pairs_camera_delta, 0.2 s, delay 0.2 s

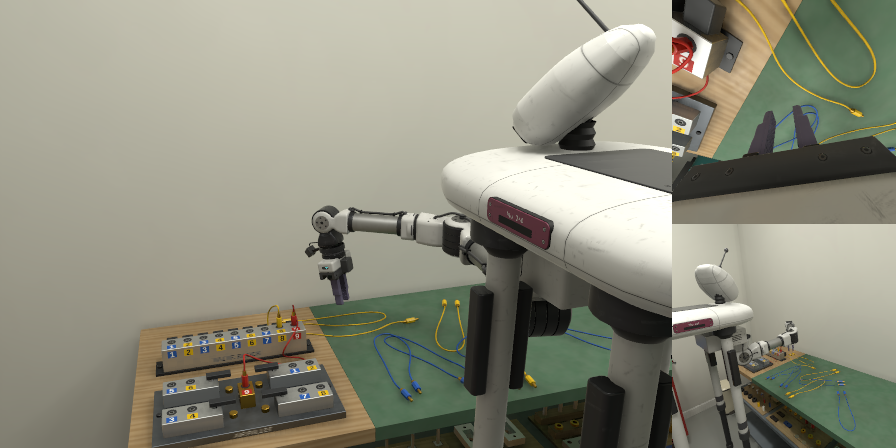R 17 202 1569, 19 96 21, 44 -27 85, 26. Base. Camera 774, -2 -96 -29

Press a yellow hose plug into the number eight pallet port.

position x=+36 y=+3 z=+22 rotation rx=-3.9 ry=-9.8 rz=-14.1 | base forward=+0 left=+0 turn_left=+0.0
